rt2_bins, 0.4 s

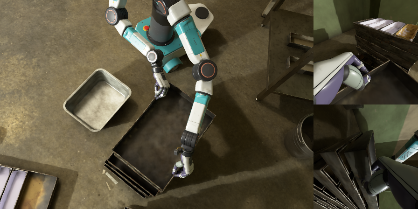R 321 422 385, 60 32 -73, -32 93 15, 0, tips 15 41 120, 21 53 120, 4 55 123, -12 57 119, -28 52 107. L 485 820 401, 60 -7 -80, 9 -98 16, 0, tips 15 -42 120, 19 -55 121, 5 -54 122, -12 -52 118, -28 -55 107. Camera 766 830 1773, -27 -25 -93, -83 55 10

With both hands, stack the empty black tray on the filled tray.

0 126 134 109 128 128 128 255 128 128 128 128 128 128 128 128 128 128 128 128 128 128 128 126 134 109 128 128 128 255 128 128 128 128 128 128 128 128 128 128 128 128 128 128 128
